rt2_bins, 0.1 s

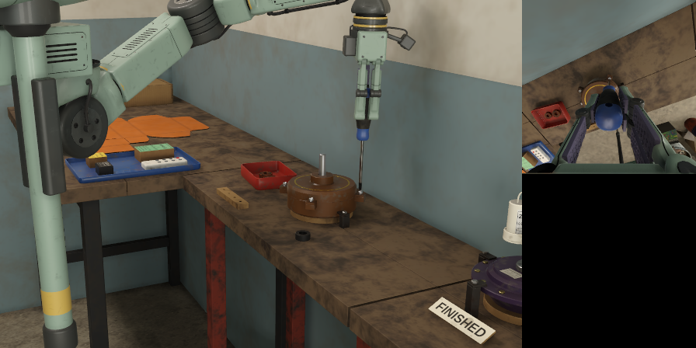R 694 -300 1024, -1 1 -100, -71 -71 0, 31. Base. Camera -400 -1068 1282, 69 66 -28, 69 -72 0

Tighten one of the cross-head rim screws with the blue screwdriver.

0 128 128 128 128 128 172 209 128 128 128
